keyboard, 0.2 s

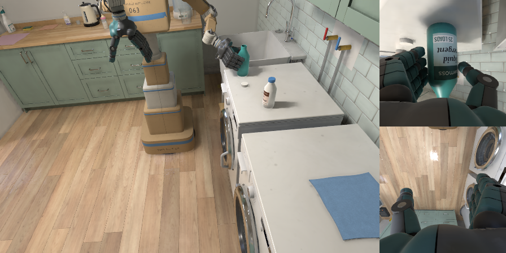R -343 478 1114, 0 100 0, 100 0 2, 156, tips 0 -96 181, 43 93 184, 14 93 184, -14 93 184, -43 93 184. L 274 729 1474, 76 47 -44, 51 -1 86, 82, tips 0 54 180, 43 -53 184, 14 -54 184, -14 -53 184, -43 -53 184. Camera 1683, -6 66 75, 100 10 0

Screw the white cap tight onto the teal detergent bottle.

R> a1 w1 L> a27 r17 w16 z32 thumb 0 9 0 index 0 -8 0 middle 0 -7 0 ring 0 -8 0 little 0 -8 0
